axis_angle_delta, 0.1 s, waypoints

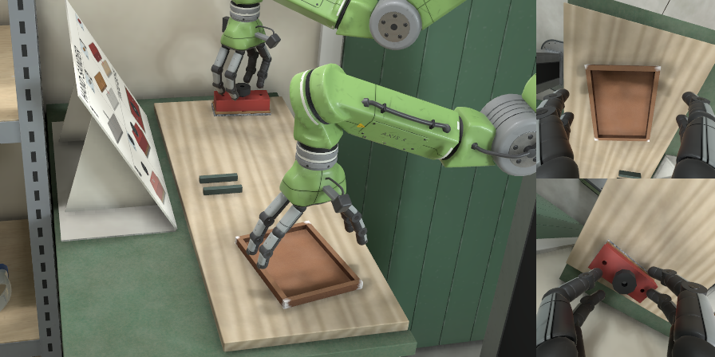R 457 -416 76, 0 1 -100, 80 60 1, 63, tips 18 -39 146, 18 39 146, -18 39 147, -18 -39 146. L 481 168 84, 0 0 -100, 98 20 0, 126, tips 18 84 141, 18 -84 141, -18 -84 141, -18 84 141. Base. Camera 849 1221 870, -23 -82 -52, -97 24 6

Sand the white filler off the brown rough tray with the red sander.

right position: -0.1 0.1 0.0; rotation: 0.00 0.00 1.00 26.0; gripper: 6.3; thumb: 0.0 0.0 0.0; index: 0.0 0.0 0.0; middle: 0.0 0.0 0.0; ring: 0.0 0.0 0.0
left position: 0.1 -1.5 -0.9; rotation: -0.81 -0.57 0.15 0.2; thumb: 0.0 0.0 0.0; index: 0.0 0.0 0.0; middle: 0.0 0.0 0.0; ring: 0.0 0.0 0.0
base: 0.0 0.0 0.0
